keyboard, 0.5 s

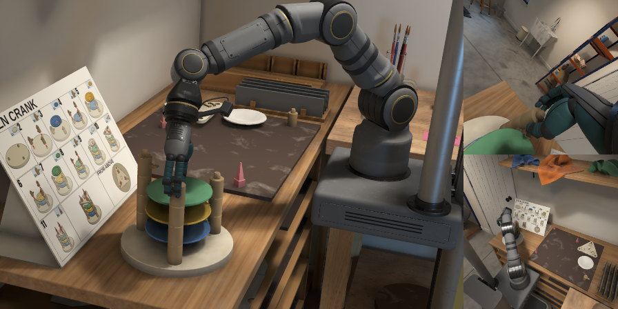R -62 554 1164, 1 100 0, -20 0 -98, 31, tips 12 17 104, 18 60 106, 3 60 105. Base. Camera 1589, 2 39 92, 100 -6 0

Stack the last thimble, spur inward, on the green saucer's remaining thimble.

> r26 w3 z10 thumb 1 -2 0 index 0 2 -1 middle 0 3 0
